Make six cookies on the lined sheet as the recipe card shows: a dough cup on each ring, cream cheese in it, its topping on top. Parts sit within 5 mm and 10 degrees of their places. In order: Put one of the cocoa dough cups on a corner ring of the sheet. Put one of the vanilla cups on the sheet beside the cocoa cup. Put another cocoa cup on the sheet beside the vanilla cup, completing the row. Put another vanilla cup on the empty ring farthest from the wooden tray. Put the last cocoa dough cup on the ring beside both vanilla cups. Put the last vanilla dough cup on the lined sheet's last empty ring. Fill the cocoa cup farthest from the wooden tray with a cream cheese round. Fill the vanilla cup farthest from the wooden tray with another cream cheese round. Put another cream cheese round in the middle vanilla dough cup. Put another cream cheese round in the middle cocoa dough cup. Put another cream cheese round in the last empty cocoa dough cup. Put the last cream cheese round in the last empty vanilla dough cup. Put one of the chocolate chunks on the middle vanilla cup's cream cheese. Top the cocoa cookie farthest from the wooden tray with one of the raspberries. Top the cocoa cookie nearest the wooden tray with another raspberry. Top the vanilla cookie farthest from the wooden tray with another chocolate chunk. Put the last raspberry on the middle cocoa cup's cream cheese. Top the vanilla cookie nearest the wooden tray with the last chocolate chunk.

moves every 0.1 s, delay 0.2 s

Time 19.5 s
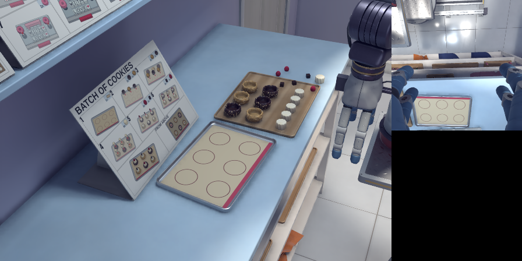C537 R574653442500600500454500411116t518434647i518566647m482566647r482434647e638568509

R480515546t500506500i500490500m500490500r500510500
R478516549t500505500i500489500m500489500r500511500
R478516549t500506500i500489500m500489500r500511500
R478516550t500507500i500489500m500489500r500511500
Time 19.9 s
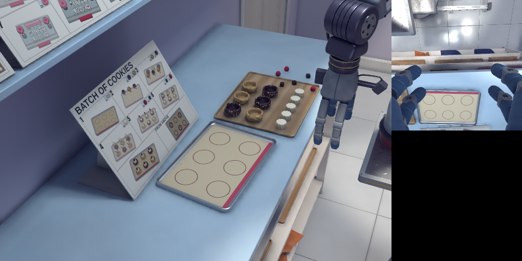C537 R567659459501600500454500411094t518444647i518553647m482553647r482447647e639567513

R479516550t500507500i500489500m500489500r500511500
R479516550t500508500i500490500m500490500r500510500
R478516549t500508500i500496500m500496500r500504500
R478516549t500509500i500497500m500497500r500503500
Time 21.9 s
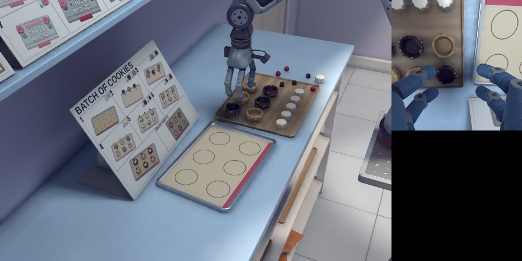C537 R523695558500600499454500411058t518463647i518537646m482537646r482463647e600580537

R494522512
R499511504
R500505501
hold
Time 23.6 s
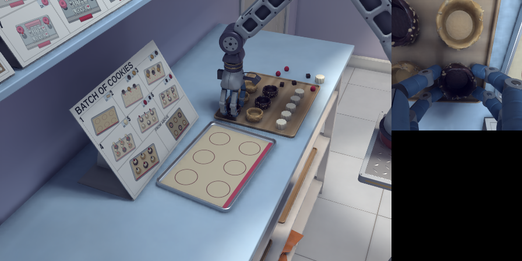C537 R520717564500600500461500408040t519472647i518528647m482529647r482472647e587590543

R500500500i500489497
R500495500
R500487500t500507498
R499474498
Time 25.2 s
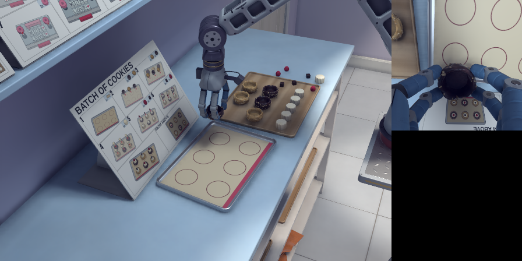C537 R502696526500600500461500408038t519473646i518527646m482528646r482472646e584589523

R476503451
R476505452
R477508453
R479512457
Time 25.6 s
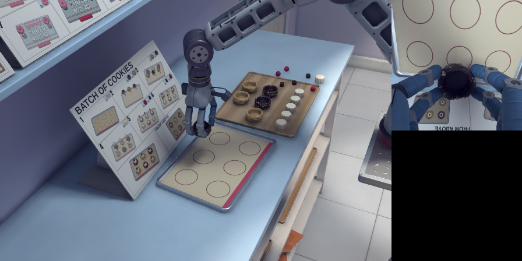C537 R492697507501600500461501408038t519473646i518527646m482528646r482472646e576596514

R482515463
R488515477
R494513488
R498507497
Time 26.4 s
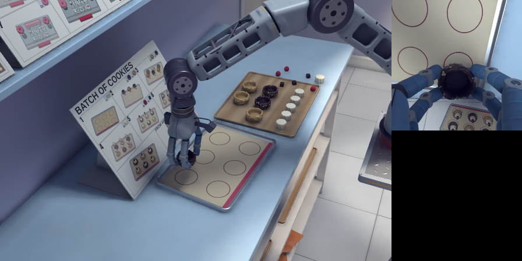C537 R483705489500600500461500408038t519473646i518527646m482528646r482472646e569606506

R499525499
R500525499t499505499i501492498m501491498r501508498
R500522499t500502500i500497500m500497500r500503500
R500514500t500499500i500501500m500501500r500499500
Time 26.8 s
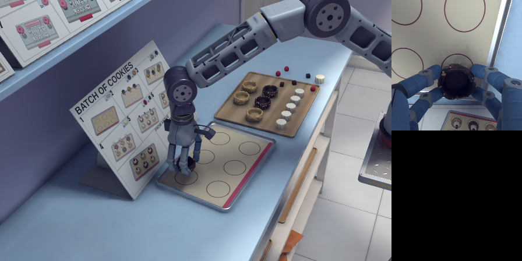C537 R482713488500600500461500408038t519472646i518527646m482528646r482472646e566610506

R499506500
R500503500t500499500i500501500m500501500
Rr500499500
Rt500497500i500503500m500503500r500497500
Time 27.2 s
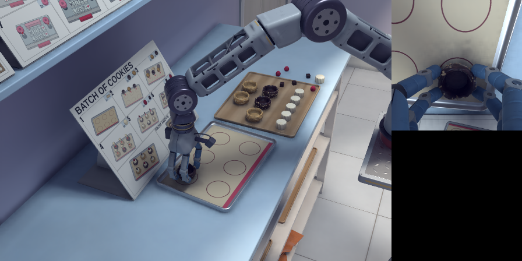C537 R482717488500600500461500408042t519471646i518529646m482530646r482471646e565611505

Rt500493500i500508500m500507500r500493500
R500499500r500493500
R500494500
R500485501
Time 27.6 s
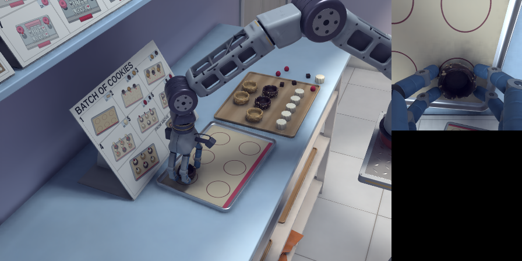C537 R482717488500600500461500408054t519465646i518535646m482535646r482465646e565611505

R502471504
R505461510t500499500
R511460522
R517466535
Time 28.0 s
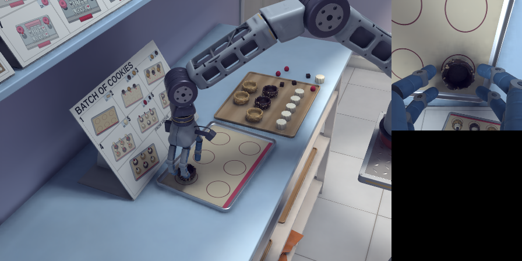C537 R483707490500600500461500408057t519464646i518537646m482537646r482463646e569606507

R523477545
R526487550
R527496552
R526499552
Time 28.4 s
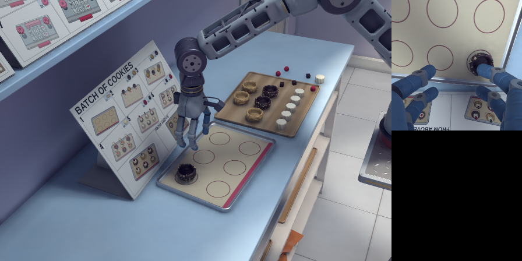C537 R491697506500600500461500408057t519463646i518537646m482537646r482463646e578595515

R526500552
R526500552
R527500552
R527501552
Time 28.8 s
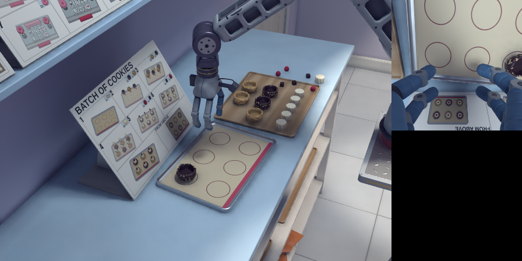C537 R502696527500600500461499408057t519463646i518537646m482537646r482463646e586588525

R527500553
R526500553
R526501552
R526502552
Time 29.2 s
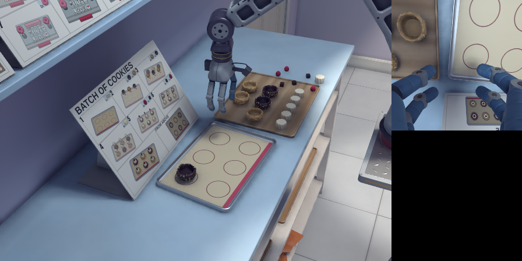C537 R513697549500600499461499408057t519463646i518537646m482537646r482463646e592584534

R527503552
R526505551
R524508548
R521512542
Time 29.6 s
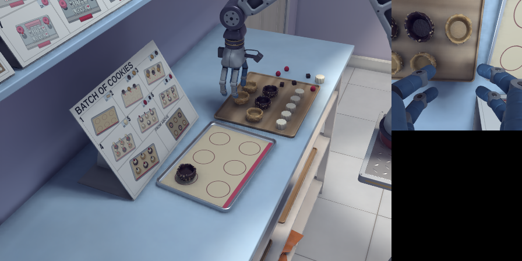C537 R523698569500600499461499408057t519463646i518537646m482537646r482463646e598582542

R515513528
R507512515
R503508505
R501504502
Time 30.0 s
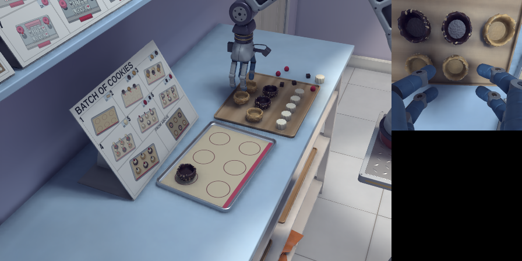C537 R530702582500600499461499408057t519463646i518537646m482537646r482463646e598584548

hold
hold
R498505499t500501500i500498500m500498500r500502500
R497511499t500505499i500493499m500492499r500507499
R497519499t500501500i500499500m500498500r500501500
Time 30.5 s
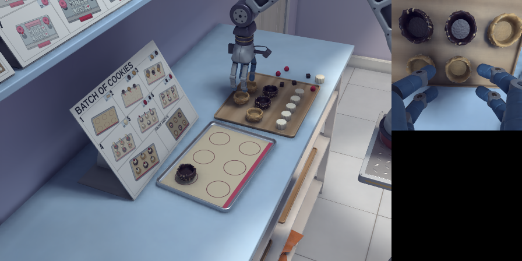C537 R530704582500600500461500408057t519463646i518536646m482537646r482463646e598584549

R499524499m500501500
R499525499
R500520499t500501500i500498500m500498500r500502500
R500513500t500505500i500494500m500494500r500506500
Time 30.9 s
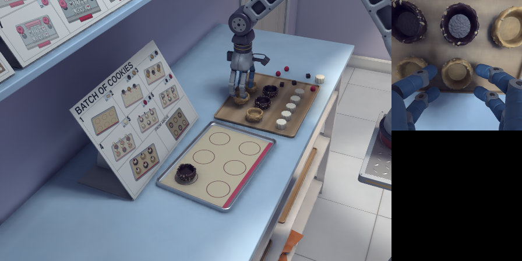C537 R529713582500600500461500408054t519465646i518535646m482534646r482465646e593588551

R500509500t500509500i500491500m500491500r500509500
Rt500511500i500489500m500490500r500511500
R500503500t500505500i500496500m500495500r500504500
Rt500502499m500497499
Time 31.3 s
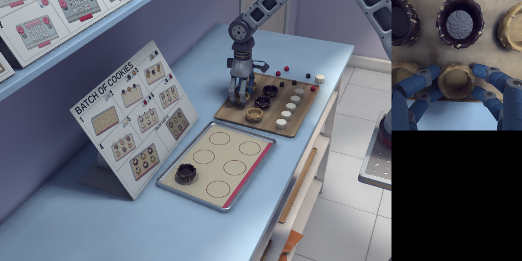C537 R529717582500600500461500408041t519471647i518528647m482528647r482471647e591589552

Rt500505498i500492498m500491498r500508498
Rt499509497i500487496m500486496r500513496
R500500500i500487496
R500495500
R500486499i500488497
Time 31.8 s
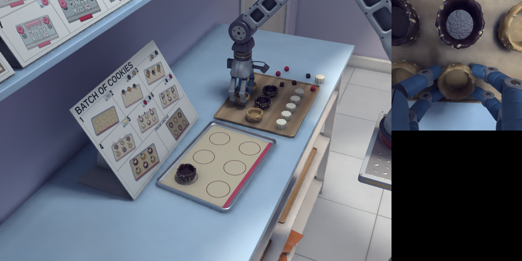C537 R529717582500600500461500408039t519472646i518527646m482527646r482473646e591589552

R498472496500499500500
R495461491500497500500
R490460478500495500500
R484465465500493500500
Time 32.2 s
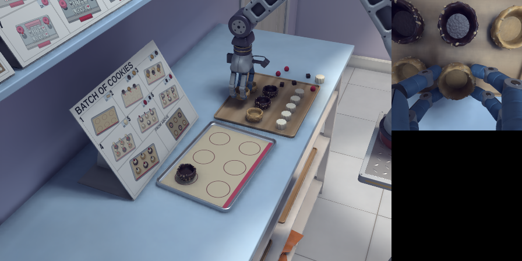C537 R528707580500600500462500407039t518472646i518527646m482527646r482473646e596586549

R479477455500492500500
R477487451500492500500
R476496448500492500500
R475498448500491500500
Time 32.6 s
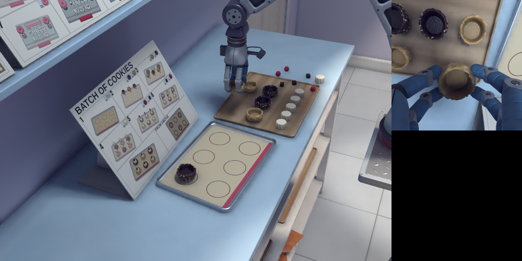C537 R521697564500600500472500404039t518472646i518527646m482527646r482473646e597583540

R475500448499491500500
R476500448499491500500
R476502447499491500500
R475502447500491500500
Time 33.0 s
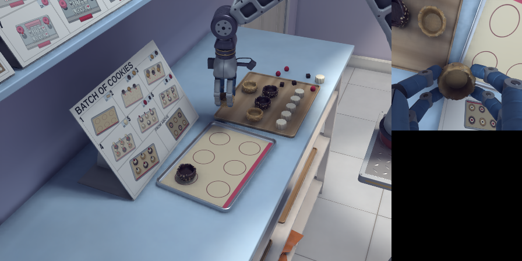C537 R511697543500600500484500401039t518472646i518527646m482527646r482473646e591585531

R476504448500491500500
R476507449499492500500
R478512453499493500500
R481515460499494501500
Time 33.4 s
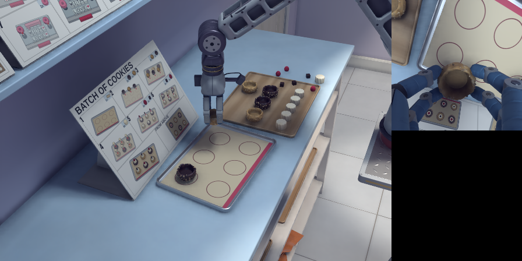C537 R501698522500600500496500400039t518472646i518527646m482527646r482473646e584590522

R488515473500495501500
R494514486
hold
R499503499
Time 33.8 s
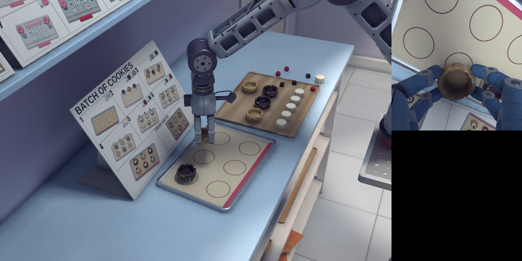C537 R496704510500600500503500400039t518472646i518527646m482527646r482473646e578595517

hold
hold
R500507500
R499516500
R499524500
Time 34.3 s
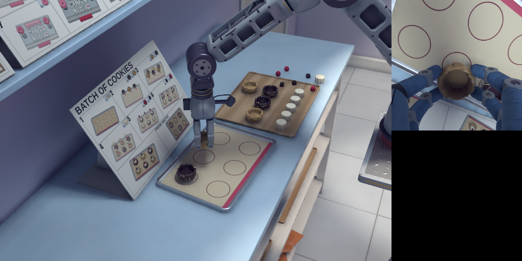C537 R495705509500600500503500400039t518472646i518527646m482527646r482473646e577595517

R499525500t500506499i500491498m500490498r500509498
R500520500t500502499i500497499m500497499r500503499
R500513500t500499500i500501500m500501500r500499500
R500507500
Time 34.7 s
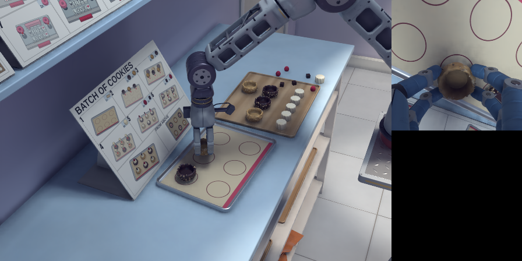C537 R495714509500600500503500400039t519472646i518527646m482527646r482473646e574599516

Rt500499500m500501500
Ri500501500r500499500
R500500500t500497500i500503500m500503500r500497500
Rt500493500i500508500m500507500r500492500
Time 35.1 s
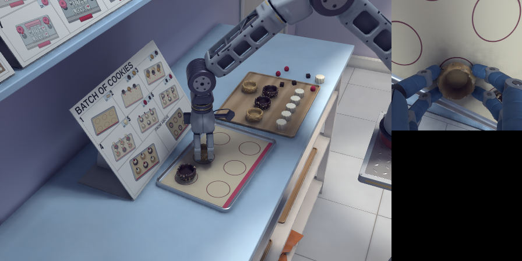C537 R495717509500600500503500400043t519470646i518529646m482529646r482471646e573600516

R500499500i500508500m500507500
R500493500i500505500
R501485501500499500500
R503472503500498500500
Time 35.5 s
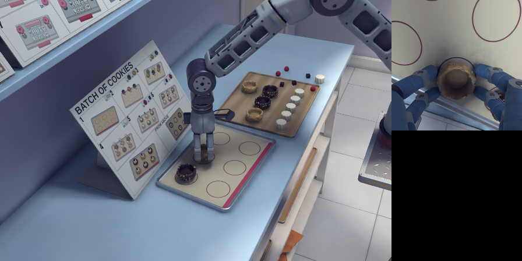C537 R495717509500600500503500400056t519464646i518536646m482535646r482464646e573600516

R507462508500497500500
R516460520500495500500
R525467531500494500500
R532478540500493499500
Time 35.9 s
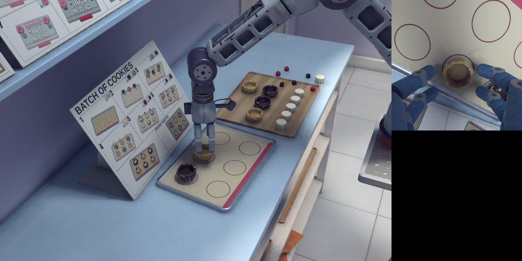C537 R497704512499600500506500400057t519463646i518536646m482537646r482463646e580593518

R535488543500492499500
R536496545500491499500
R537499545500491500500
R537500545501491500500
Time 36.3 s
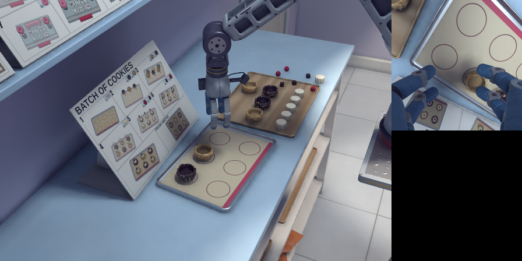C537 R510697528500600500517500401057t519463646i518536646m482537646r482463646e592584526

R537500546501491500500
R536501546501491499500
R536502546500491499500
R536503545500491499500
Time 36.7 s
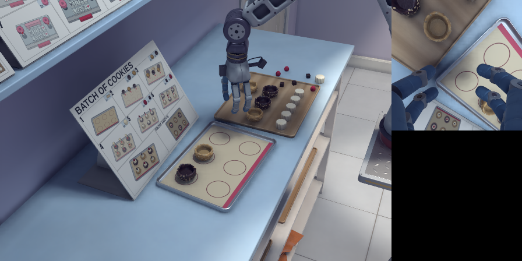C537 R524697546499600500529500404057t519463646i518536646m482537646r482463646e602578533

R536505544501492500500
R534509541501493500500
R530512536501494500500
R520513525500496499500
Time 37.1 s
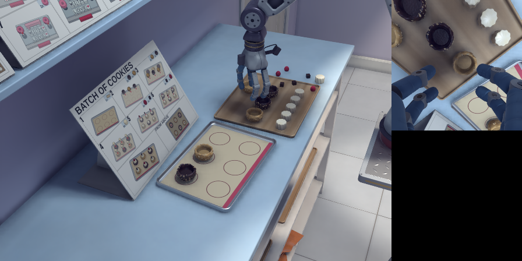C537 R539698564500600500540500409057t519463646i518536646m482537646r482463646e609576539

R510512513
R504508505501499500500
R501503501501499500500
R500500500
